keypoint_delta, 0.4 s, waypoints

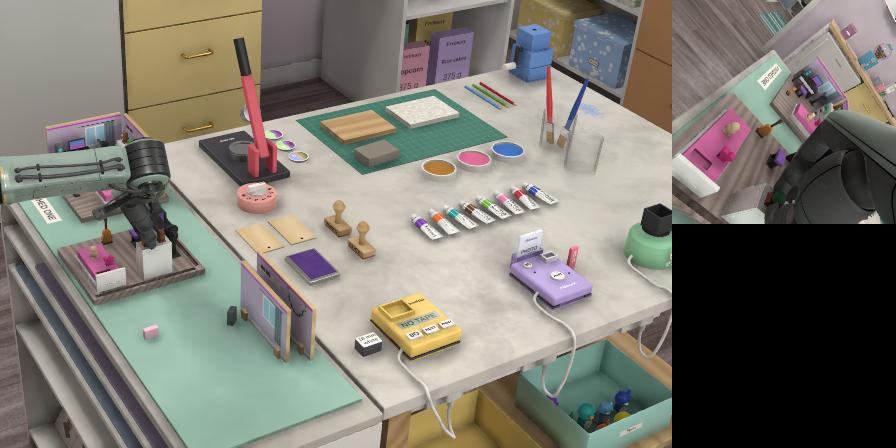R -287 1084 1673, 22 96 16, -50 -3 86, 2, tips 20 41 149, 22 71 151, 8 53 84, -13 49 75. Camera 1951, 3 53 85, 100 -5 0

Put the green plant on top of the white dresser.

R500500500502500496498500504t500496500i500504500m500500501r500500501
